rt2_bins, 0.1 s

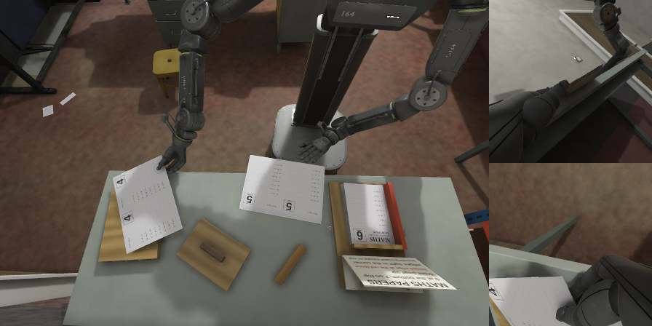R 548 -582 775, 85 -51 -10, -11 2 -99, 0, tips 13 32 105, 17 42 105, 3 42 104, -11 40 102, -23 39 91. L 367 -84 638, 60 -49 -63, -49 39 -78, 26, tips 47 -87 63, 22 -121 81, 3 -129 86, -15 -122 82, -33 -103 71. Base. Camera 795 -216 1484, -40 -11 -91, -18 98 -4

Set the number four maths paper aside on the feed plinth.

0 128 128 125 136 138 128 255 128 128 128 128 128 128 128 129 128 128 129 128 128 129 128 128 128 128 128 128 128 173 128 128 128 128 128 128 128 128 128 128 128 128 128 128 128 128 128 128
